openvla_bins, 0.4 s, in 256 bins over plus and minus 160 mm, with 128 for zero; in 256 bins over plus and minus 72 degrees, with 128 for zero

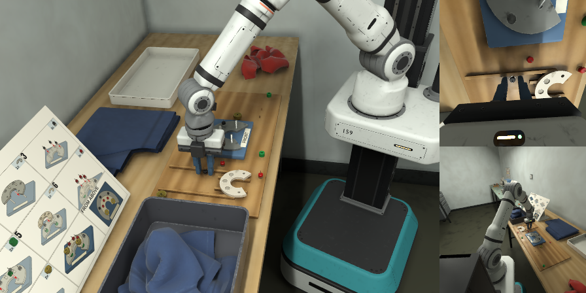R -40 60 1048, 6 78 62, 97 9 -21, 22. Base. Camera 721, -6 -78 -62

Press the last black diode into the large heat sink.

129 128 128 128 128 128 0 128 128 128
